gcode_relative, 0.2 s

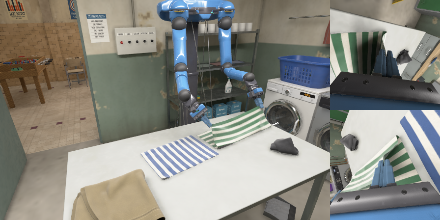R 676 -327 953, 55 44 -71, -16 -77 -61, 2. L 625 132 960, 63 -2 -77, 77 8 63, 5. Base. Camera 1490 -947 1476, -85 36 -39, 40 92 -3

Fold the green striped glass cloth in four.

T1 G91 G1 X-12.1 Y-1.3 Z-10.2 A1.5 B0.7 C-0.9 S0.0
T2 G91 G1 X-11.2 Y-1.3 Z-11.8 A-0.2 B-0.3 C0.0 S7.1
